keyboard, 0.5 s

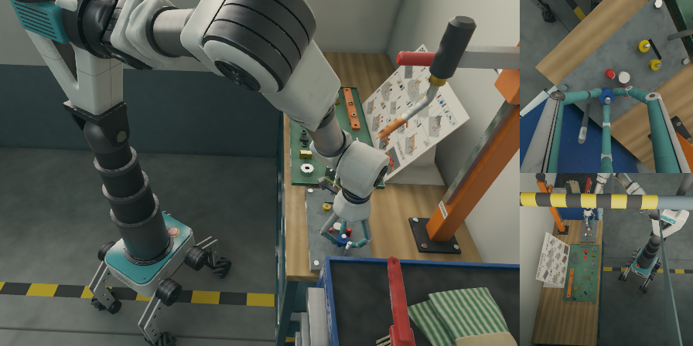R 225 751 484, 6 99 9, 95 -8 30, 24, tips 0 -17 199, 15 10 199, -18 10 199. Base. Camera 1583, 1 72 69, 100 -2 0

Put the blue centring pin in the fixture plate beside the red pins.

> a3 f6 w1 k1 l1 x15
